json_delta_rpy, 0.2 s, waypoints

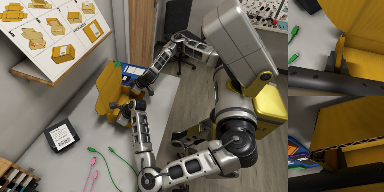R 527 -112 56, 57 1 -82, -1 100 0, 9. L 530 98 63, 58 1 -82, 0 -100 -1, 9. Base. Camera 301 491 770, 14 -64 -75, -96 -26 5

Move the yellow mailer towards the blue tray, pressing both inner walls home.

{"right": {"position": {"x": 0.0, "y": 0.0, "z": -17.1}}, "left": {"position": {"x": 0.0, "y": 0.0, "z": -17.5}}, "base": {"forward": 0.2, "left": 0.0, "turn_left": 0.0}}
